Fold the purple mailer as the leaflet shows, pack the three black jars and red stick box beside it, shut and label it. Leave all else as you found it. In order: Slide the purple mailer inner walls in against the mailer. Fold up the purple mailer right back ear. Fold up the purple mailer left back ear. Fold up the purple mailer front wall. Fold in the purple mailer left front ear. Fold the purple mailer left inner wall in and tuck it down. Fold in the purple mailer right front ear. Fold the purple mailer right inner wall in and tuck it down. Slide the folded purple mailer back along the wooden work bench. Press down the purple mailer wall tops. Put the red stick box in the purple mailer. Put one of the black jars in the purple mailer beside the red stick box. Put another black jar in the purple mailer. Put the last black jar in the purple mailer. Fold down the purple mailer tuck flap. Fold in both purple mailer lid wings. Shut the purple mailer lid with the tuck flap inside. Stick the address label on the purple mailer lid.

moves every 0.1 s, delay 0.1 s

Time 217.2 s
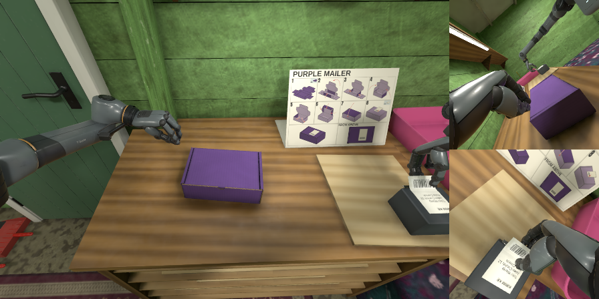C545 R642616334502582443497557582021t517528624i525565625m506565625r487541567e622549256 L459608368557582494419557508000t516459623i524448625m506449624r487459561e396563294 E500545

R500500502t500505500i499494500m500494500
R500500502t500505500i499494500m500494500
Rt500505500i499494500m500494500
R500501501t500505500i499493500m500494500
Rt500505500m500495500
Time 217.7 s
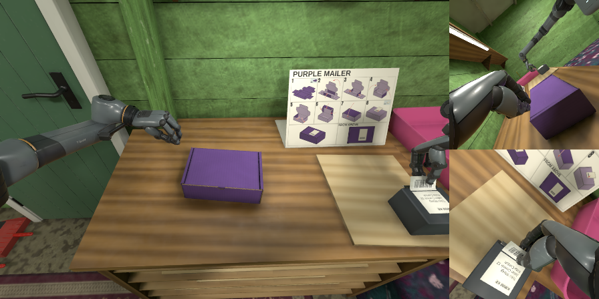C545 R642616335502582443497557582005t517535624i524556625m506556625r487541567e622550257 L459608368557582494419557508000t516459623i524448625m506449624r487459561e396563294 E500545

R499499499t500505500i500497499
R500491496t500501499i500497499m500499499 Li500503499
R500484493t500506498i500495498m500497498r500500499
R500479491t501512496i500494498m500495497r500500497
R500479490t502516494i500494498m500494497
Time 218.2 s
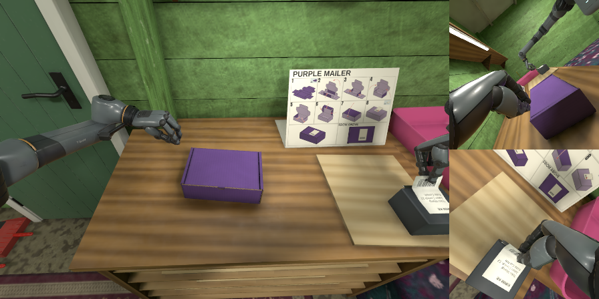C545 R642613334502582443497557582000t517536624i524550625m506552624r487541566e622548255 L459608368557582494419557508000t516459623i524448625m506449624r487459561e396563294 E500545

R501479489m500496498r500500497
R501479488t502516495i500494498m500494498r500500497
R500479486t502514495
R500478485m500494497r500500497
R501477486
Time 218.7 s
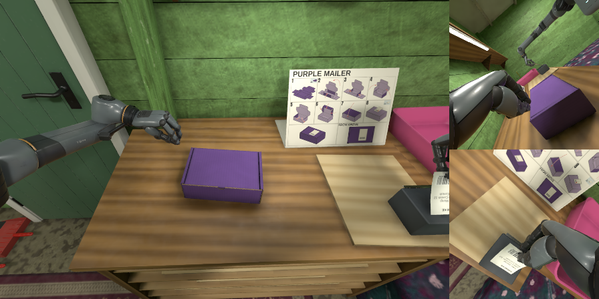C545 R642601328502582443497557582000t517538624i524550625m506550624r487541562e623540249 L459608368557582494419557508000t516459623i524448625m506449624r487459561e396563294 E500545

R501475489r500500497
R500472492 Li500502499
R500472495
R500482498r500501498
hold
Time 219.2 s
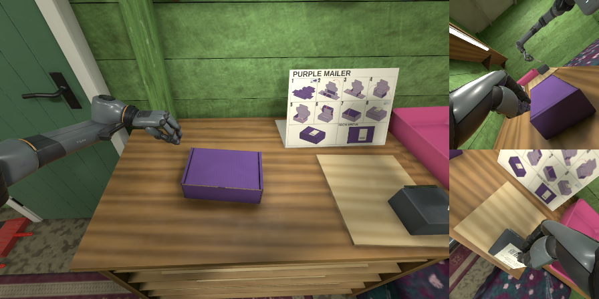C545 R643587322502582443497557582000t517538624i524550625m506550624r487541558e622532244 L459608368557582494419557508000t516459623i524448625m506449624r487459561e396563294 E500545

hold
hold
hold
R500500499
R486500502500492500500
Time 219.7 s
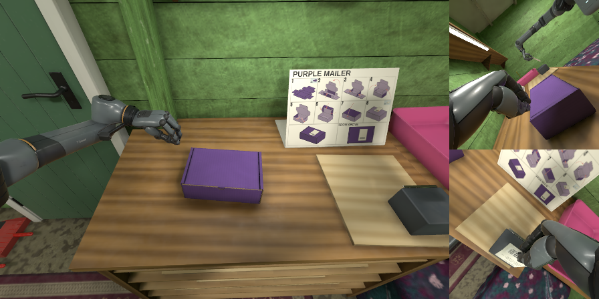C545 R642586322502582443497557582000t517538624i524550625m506550624r487542557e622532244 L459608368557582494418557508000t516459623i524448625m506449624r487459561e396563294 E500545

R462502506499479499500
R445503509498469498500
R438503509498465499500
R439502509498465499500e500508515
R440503508498466499500e500513519
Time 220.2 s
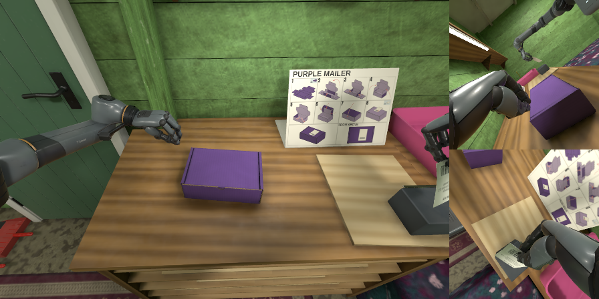C545 R627586325522581445471559576000t517538624i524550625m506550624r487542557e622533246 L459608368557582494418557508000t516459623i524448625m506449624r487459561e396563294 E500545

R441503508498466499500e499517524
R441504507498465499500
R442503507499466498500t503515495m500494497r500501500
R441503507499466498500
R442503506499466498500
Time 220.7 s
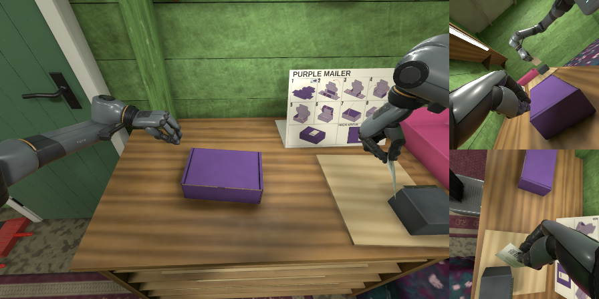C545 R596588330553578468433562541000t517538624i524550625m506550624r487542557e621542258 L459608368557582494418557508000t516459623i524448625m506449624r487459561e396563294 E500545

R442503506499465498500
R443504506500466498500
R443503506500466498500e479508536 Le500500500
R445503506500466498500e478500533
R445503506501465498500e475500532 Li500503499
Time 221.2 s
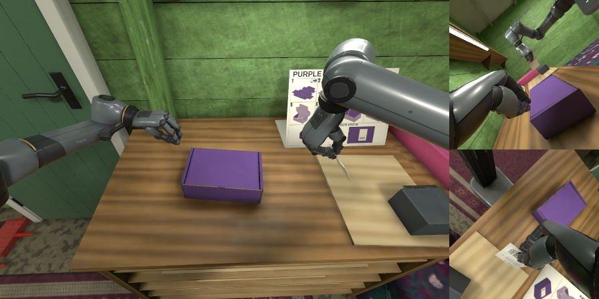C545 R562589336565575511426566489000t517538624i524550625m506550624r486543557e613551278 L459608368557582494418557508000t516459623i524448625m506449624r487459561e396563294 E500545

R444503506501465498500e473496531
R446502506501466498500e471496529
R447503506502466498500e471502526
R447503507502466499500e469504524
R448503507502466499500e470502521
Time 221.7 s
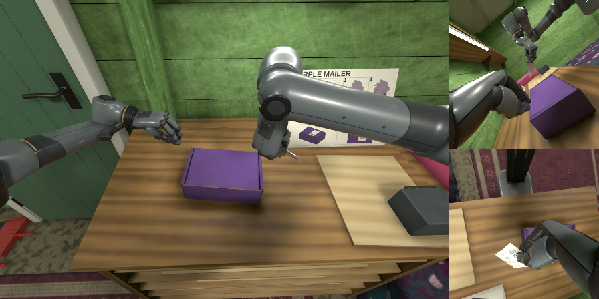C545 R532590341548572550450569448000t517538624i524550625m506550624r486543557e598551295 L459609368557582494419557508000t516459623i524448625m506449624r487459561e397563294 E500545

R449504507503466499500
R454507506504469498500
R460511505505472496500
R472519504508479494500
R485527501512487492500
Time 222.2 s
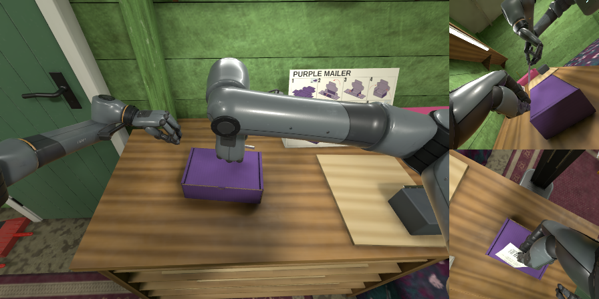C545 R508592345517568571485573433000t517538624i524550625m506550624r486543557e582552304 L459608368557582494419557508000t516459623i524448625m506449624r487459561e397563294 E500545

R495525499511494494500
R500513499506498497500 Li500502499
hold
hold
hold
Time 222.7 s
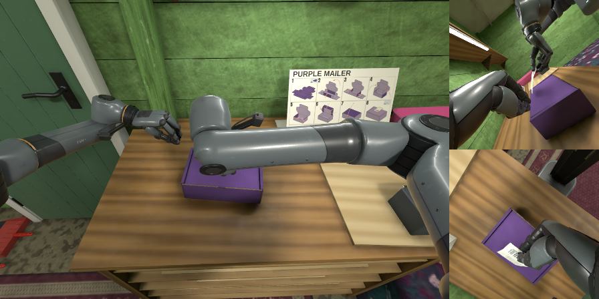C545 R501601346510556582504582443000t517538624i524550625m506550624r486543557e578555306 L459608368557582494419557508000t516459623i524448625m506449624r487459561e396563294 E500545

hold
R500508497503500500500t503514495i500495498 L518503499
R500516494507500499500t503512496m500495497 L535505498
R500520493508500499500t503511497i500496499 L544506497
R500519494508500500500i500497499m500496498 L543506498
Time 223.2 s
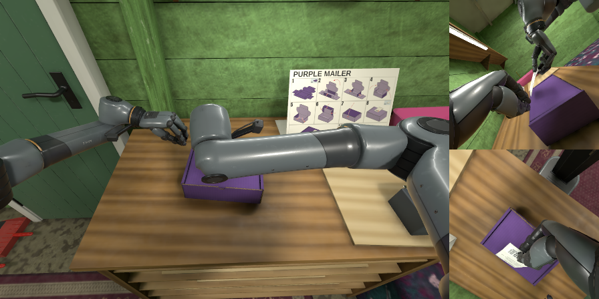C545 R501604345510552585505585447000t517538624i524550625m506550624r486543557e579556305 L466609368557582494419557508000t516459623i524448625m506449624r487459561e398564295 E500545

R499517494506500500500t502511497i500498499 L543506498
R499515494504500499500t502510497 L543506497
R499515495 L543507497
R500514495 L542509497
R500513495499500501500 L542509496
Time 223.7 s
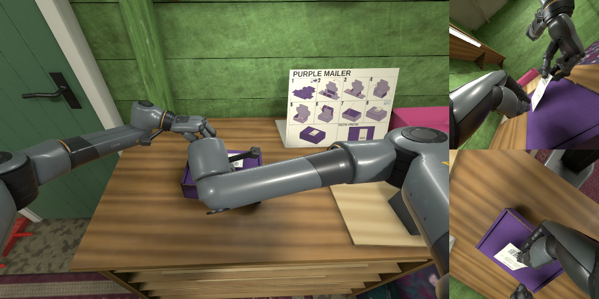C545 R501613342511544589505589456000t517538624i524550625m506550624r486543557e578561305 L489613366557582494418557508000t516459623i524448625m506449624r487459561e405567299 E500545

R500512495498500501500t502509497r500500501 L539509496
R500508497 L524509498i500503499
L508509499
Rm500497498 L500508500
L499507500
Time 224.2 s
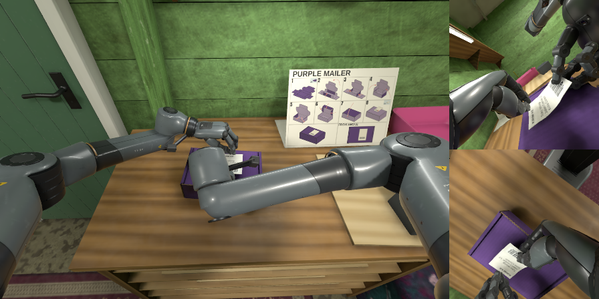C545 R501618341510545589504589454000t517537624i524549624m506550624r486543557e577563305 L504617364557582494418557508000t516459623i524448625m506449624r487459561e412571302 E500545

hold
L500502500
hold
hold
hold
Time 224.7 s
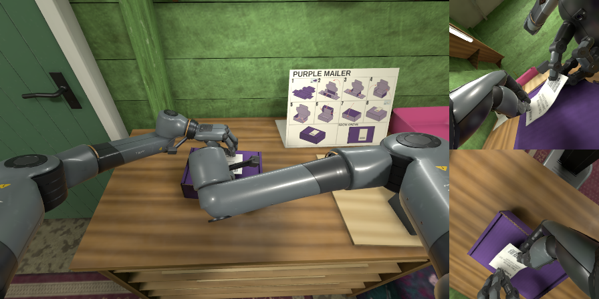C545 R501618341510545588505589454000t517537624i524549624m506550624r486543557e578563305 L504619365557582494419558508000t516459623i524448625m506449624r487459561e413572302 E500545

hold
hold
L500499499
hold
L500500500
hold
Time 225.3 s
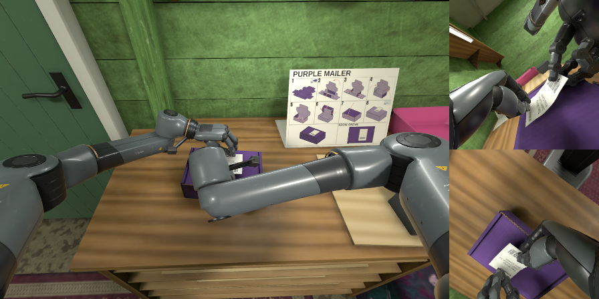C545 R501618341511545588505589454000t517537624i524549624m506550624r486543557e578563305 L504619364557582495419557508000t516459623i524448625m506449624r487459561e412572302 E500545

hold
L500501500
L500502500
L500504500
L500504500
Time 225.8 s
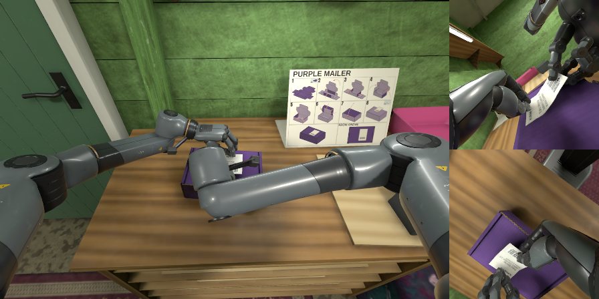C545 R501618341511545588505589454000t517537624i524549624m506550624r486543557e578563305 L504620364557582494419558508000t516459623i524448625m506449624r487459561e413572302 E500545

L500504500
L500505500t501495498i500504499m500502499
Lr500500498
hold
Lr500499498
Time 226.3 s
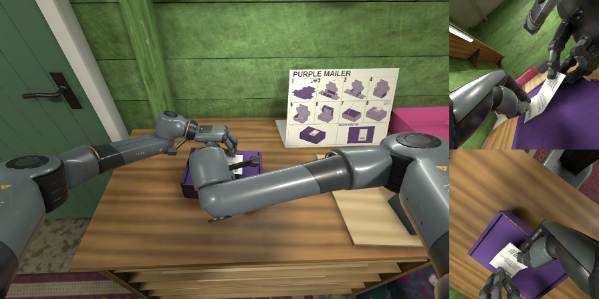C545 R501618341511545588505589454000t517537624i524550625m506550624r486543557e578563305 L504620365557582495419558508000t517457623i524447625m506449624r487458560e413572302 E500545

Li500504498
Lt500497498
Rt500505499i500499500m500499500 Lr500500499
Rt500501500i500501500m500499500 L501504499i500503499
Rt500499500m500501500 Lt500497499
